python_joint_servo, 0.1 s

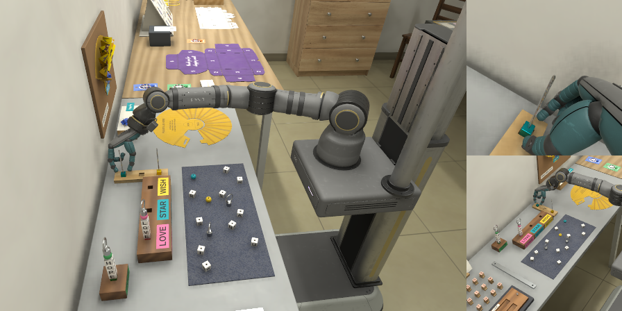R joints 30 92 100 43 96 -54 -165, 716 19 29, -1 41 -91, 100 2 0, 14, tips 13 21 105, 13 58 106, 5 37 63. Torso joints 458. Camera 546 812 665, -15 -78 -60, -99 15 5
arm.servo_j([0.532, 1.609, 1.741, 0.752, 1.678, -0.946, -2.882])
arm.gripper.move(0.014)
arm.move_thumb(0.013, 0.021, 0.105)
arm.move_index(0.013, 0.058, 0.106)
arm.move_middle(0.005, 0.037, 0.063)
torso.move(0.458)

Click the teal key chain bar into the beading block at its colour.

arm.servo_j([0.533, 1.621, 1.728, 0.775, 1.666, -0.926, -2.861])
arm.gripper.move(0.007)
arm.move_thumb(0.013, 0.024, 0.105)
arm.move_index(0.013, 0.052, 0.106)
